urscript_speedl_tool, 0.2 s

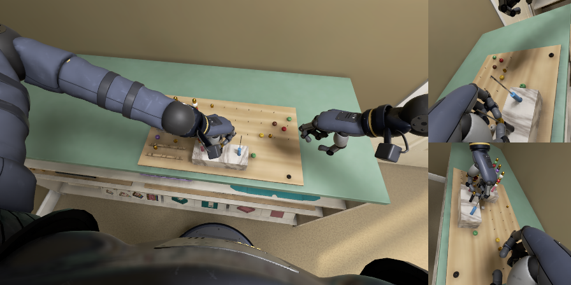R 269 448 252, -5 100 -5, -73 0 68, 11, tips 18 28 107, 17 65 108, 7 44 74, -10 40 66, -22 39 59. L 23 515 287, 4 100 -5, -80 0 -61, 2, tips 18 -34 106, 19 -57 108, 6 -45 63, -10 -42 56, -22 -41 51. Base. Head 8 60. Camera 609, 0 86 50, 100 0 0

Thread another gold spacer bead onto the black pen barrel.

speedl(in_tool([0.000, 0.000, 0.000, 0.00, 0.00, 0.00]), a=5) # right
rq_move(226) # right
set_thumb([0.000, 0.000, 0.000]) # right
set_index([0.000, 0.000, 0.000]) # right
set_middle([0.000, 0.000, 0.000]) # right
set_ring([0.000, 0.000, 0.000]) # right
set_little([0.000, 0.000, 0.000]) # right
speedl(in_tool([0.000, 0.000, 0.007, 0.00, 0.00, 0.00]), a=5) # left
rq_move(255) # left
set_thumb([0.000, 0.000, 0.000]) # left
set_index([0.000, 0.000, 0.000]) # left
set_middle([0.000, 0.000, 0.000]) # left
set_ring([0.000, 0.000, 0.000]) # left
set_little([0.000, 0.000, 0.000]) # left
set_base([0.000, 0.000, 0.00])
set_head([0.00, 0.00])
